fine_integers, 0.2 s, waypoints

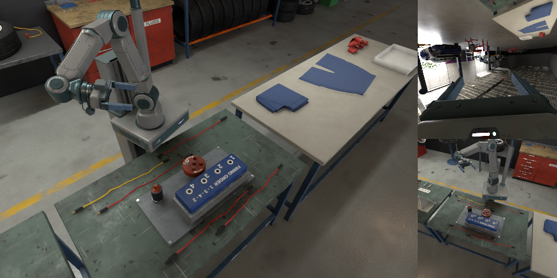R 277 -255 603, 77 62 -16, -63 77 -2, 110. Base. Camera 874 -701 1117, -36 60 -71, 83 55 4
27721,-25496,60276,-6042,16534,4851,11000,0,0,0

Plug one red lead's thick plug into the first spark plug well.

29770,-25891,58180,-6282,16483,4402,7000,16,0,5
